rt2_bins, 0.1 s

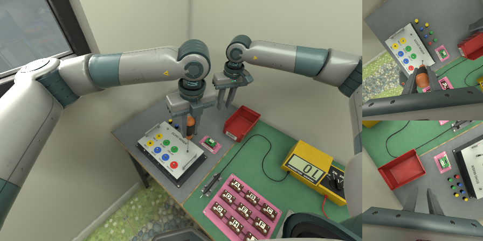R 604 -312 124, 1 0 -100, 1 100 0, 30. L 450 -113 187, 0 0 -100, 18 -98 0, 29. Base. Head -12 49. Camera 132 -18 626, 64 -13 -75, -21 -98 0

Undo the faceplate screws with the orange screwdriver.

0 128 128 128 128 128 128 196 128 128 132 128 128 133 255 128 128 128 128 128
